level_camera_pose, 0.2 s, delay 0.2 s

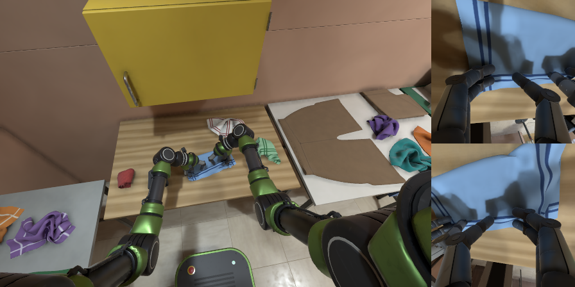R 16 841 478, -17 99 -4, 96 17 21, 30, tips 0 -24 146, 12 23 147, -12 23 147. L -96 853 435, 22 97 8, 91 -24 35, 29, tips 0 24 146, 12 -22 146, -12 -22 146. Base. Head -9 54. Camera 1654, 0 81 58, 100 0 0
R504710370483599496596517521030t500500500i500500500m500500500 L476713359522597508591476535029t500500500i500500500m500500500 B500500500 E500500

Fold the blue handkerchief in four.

Rt500501500m500499500 L476714359522597508591476535034t500499500i500495502m500495502
